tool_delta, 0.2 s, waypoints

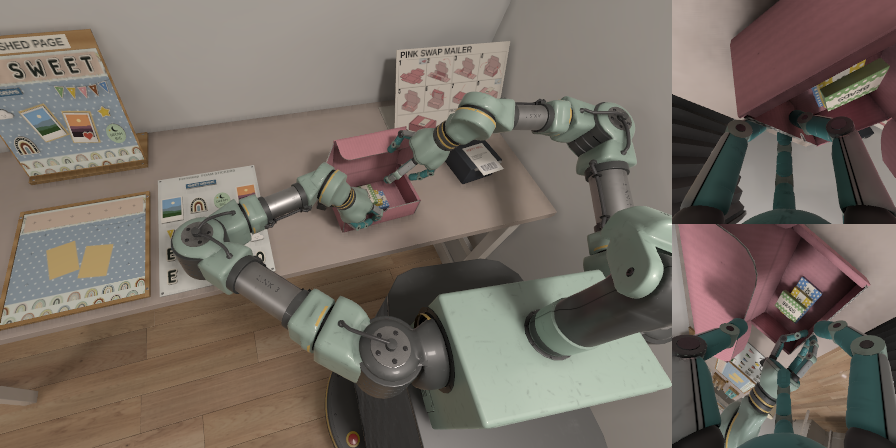R 199 631 557, -42 89 19, 30 34 -89, 81, tips 0 -54 146, 40 23 147, -40 23 147. L 147 767 495, 54 82 18, -32 0 95, 6, tips 0 15 146, 8 -4 146, -8 -4 146. Base. Camera 822, 6 85 52, 100 -7 0

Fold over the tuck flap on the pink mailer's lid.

R545499437474493509517t500488499i506503500m494503500 L500496476500500500522t500513500i513492500m488493500 B500500500
